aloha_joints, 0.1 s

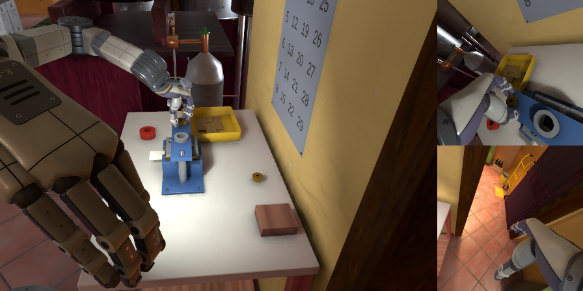R joints 97 13 -58 79 55 -105 52, 624 -35 399, 0 0 -100, 100 0 0, 96, tips 15 -12 123, 21 106 124, 4 106 125, -13 107 122, -28 104 102. L joints 102 100 -107 119 49 -93 103, 370 577 125, 1 -1 -100, -12 -99 0, 38, tips 15 -20 124, 24 -72 126, 7 -73 126, -10 -40 66, -22 -39 59. Torso joints 638. Base. Camera 785 -161 598, -30 77 -56, 92 38 3
[1.777, 1.744, -1.875, 2.074, 0.863, -1.631, 1.793, 0.39, 0.015, -0.020, 0.124, 0.024, -0.072, 0.126, 0.007, -0.073, 0.126, -0.010, -0.040, 0.066, -0.022, -0.039, 0.059, 1.698, 0.230, -1.006, 1.371, 0.968, -1.840, 0.910, 1.00, 0.015, -0.012, 0.123, 0.021, 0.106, 0.124, 0.004, 0.106, 0.125, -0.013, 0.107, 0.122, -0.028, 0.104, 0.102, 0.638, 0.000, 0.000, 0.000]

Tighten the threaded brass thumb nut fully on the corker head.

[1.750, 1.560, -1.869, 1.907, 1.058, -1.905, 2.291, 0.39, 0.015, -0.020, 0.124, 0.024, -0.072, 0.126, 0.006, -0.074, 0.126, -0.010, -0.040, 0.065, -0.021, -0.039, 0.059, 1.698, 0.230, -1.006, 1.372, 0.968, -1.841, 0.910, 1.00, 0.015, -0.012, 0.123, 0.021, 0.106, 0.124, 0.004, 0.106, 0.125, -0.013, 0.107, 0.122, -0.028, 0.104, 0.102, 0.638, 0.000, 0.000, 0.000]
